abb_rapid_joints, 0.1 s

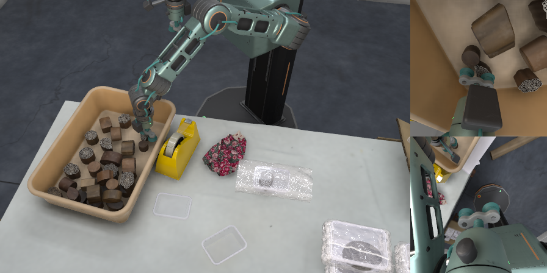R joints 152 -15 59 72 63 -71 -3, 449 90 325, 0 0 -100, 0 -100 0, 40. L joints 121 -10 -6 74 -15 -47 27, 650 178 25, -1 1 -100, 18 -98 -1, 0. Torso joints 521. Camera 994 1013 1115, -36 -51 -78, -81 58 0
T_ROB_R: MoveAbsJ [151.6,-14.9,59.3,71.8,62.8,-70.7,-2.6], vmax, fine, tool0;
T_ROB_R: g_MoveTo 40.0;
T_ROB_L: MoveAbsJ [121.3,-10.3,-5.9,74.1,-14.7,-46.8,26.9], vmax, fine, tool0;
T_ROB_L: g_MoveTo 0.0;
Set_torso [521.0];

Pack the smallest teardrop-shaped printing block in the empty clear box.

T_ROB_L: MoveAbsJ [121.0,-10.3,-5.9,74.0,-14.6,-46.6,26.8], vmax, fine, tool0;
